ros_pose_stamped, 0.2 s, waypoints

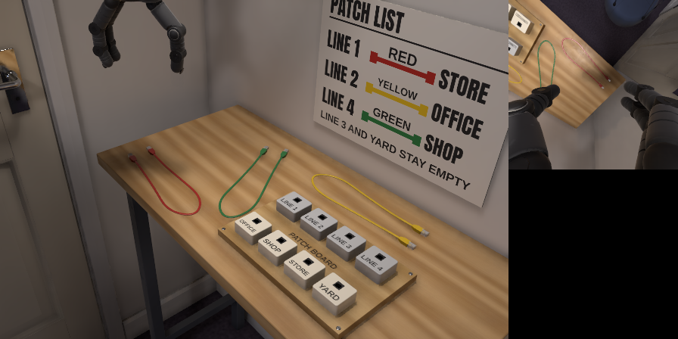R 626 -418 268, 2 2 -100, 6 100 2, 111, tips 0 -71 177, 15 63 178, -15 63 178. Base. Camera -202 -790 605, 82 15 -55, 19 -98 1
pose: {position: {x: 0.6262, y: -0.4185, z: 0.2677}, orientation: {x: 0.029, y: 0.999, z: 0.010, w: 0.010}}
gripper: {position: 0.1111}
thumb: {thumb_x: 0.0000, thumb_y: -0.0707, thumb_z: 0.1767}
index: {index_x: 0.0152, index_y: 0.0630, index_z: 0.1780}
middle: {middle_x: -0.0152, middle_y: 0.0630, middle_z: 0.1780}
base: {forward: 0.0000, left: 0.0000, turn_left: 0.000}

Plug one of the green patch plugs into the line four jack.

pose: {position: {x: 0.6375, y: -0.4414, z: 0.2460}, orientation: {x: 0.042, y: 0.999, z: 0.013, w: 0.018}}
gripper: {position: 0.0939}
thumb: {thumb_x: 0.0000, thumb_y: -0.0627, thumb_z: 0.1767}
index: {index_x: 0.0152, index_y: 0.0510, index_z: 0.1780}
middle: {middle_x: -0.0152, middle_y: 0.0510, middle_z: 0.1780}
